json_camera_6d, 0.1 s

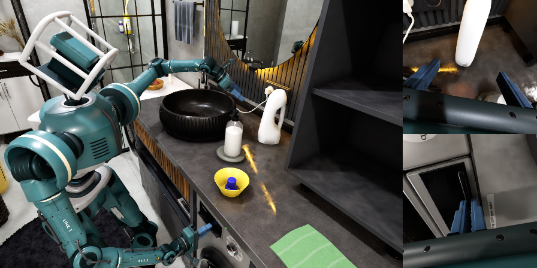R 32 402 1042, 79 -28 54, -3 87 50, 7. L 186 -193 1165, 75 57 32, -2 51 -86, 102. Camera 1621, 1 -86 -51
{"right": {"position": [0.032, 0.402, 1.042], "rotation": [0.611, 0.408, -0.679, -0.028, 0.868, 0.496], "gripper": 0.007}, "left": {"position": [0.186, -0.193, 1.165], "rotation": [0.656, -0.643, -0.395, -0.020, 0.508, -0.861], "gripper": 0.102}}

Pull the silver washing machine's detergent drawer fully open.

{"right": {"position": [0.028, 0.401, 1.038], "rotation": [0.611, 0.401, -0.683, -0.022, 0.871, 0.492], "gripper": 0.000}, "left": {"position": [0.186, -0.193, 1.165], "rotation": [0.655, -0.644, -0.396, -0.020, 0.509, -0.861], "gripper": 0.102}}
